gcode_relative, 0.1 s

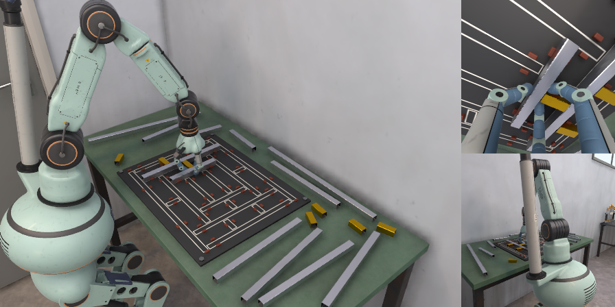R 329 -109 18, 1 3 -100, 0 100 3, 28, tips 0 -19 148, 20 14 147, -20 14 147. Base. Camera -239 -1112 844, 49 67 -56, 79 -61 -3

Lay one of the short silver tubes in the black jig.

G91 G1 X0.0 Y0.0 Z0.8 A0.0 B0.0 C0.0 S35.4
M100 (thumb) 0.0 -2.5 0.3
M100 (index) 2.0 1.5 0.1
M100 (middle) -2.0 1.4 0.1
